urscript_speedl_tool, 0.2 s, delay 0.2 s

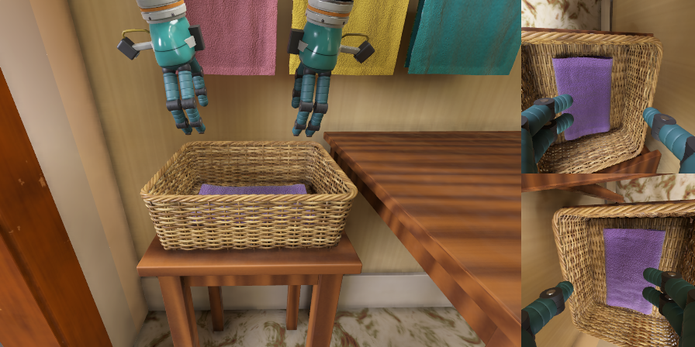R 73 79 449, -13 93 35, 4 36 -93, 75, tips 0 -47 145, 12 46 147, -12 46 147. L -113 74 446, 12 93 35, 1 -35 94, 75, tips 0 47 146, 12 -46 146, -12 -46 147. Base. Head 0 24. Camera 957, 0 41 91, 100 0 0

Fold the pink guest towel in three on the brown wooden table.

speedl(in_tool([-0.016, -0.039, -0.009, 0.40, -0.36, -0.22]), a=5) # right
rq_move(95) # right
set_thumb([0.000, 0.000, 0.000]) # right
set_index([0.000, 0.000, 0.000]) # right
set_middle([0.000, 0.000, 0.000]) # right
speedl(in_tool([0.020, 0.039, -0.019, -0.42, -0.24, 0.19]), a=5) # left
rq_move(94) # left
set_thumb([0.000, 0.000, 0.000]) # left
set_index([0.000, 0.000, 0.000]) # left
set_middle([0.000, 0.000, 0.000]) # left
set_base([0.000, 0.000, 0.00])
set_head([0.00, 0.00])
